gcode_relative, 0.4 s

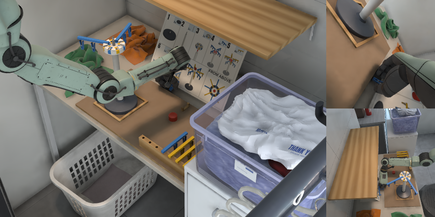R 701 264 31, 37 9 -92, -44 89 -10, 28, tips 20 33 149, 31 80 150, 8 80 150, -13 48 80. Camera 22 -1264 1437, 28 68 -68, 91 -41 -3

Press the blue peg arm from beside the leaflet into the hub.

G91 G1 X2.8 Y0.6 Z-6.6 A0.0 B0.0 C0.0 S27.7
M100 (middle) 0.0 -1.1 -0.1
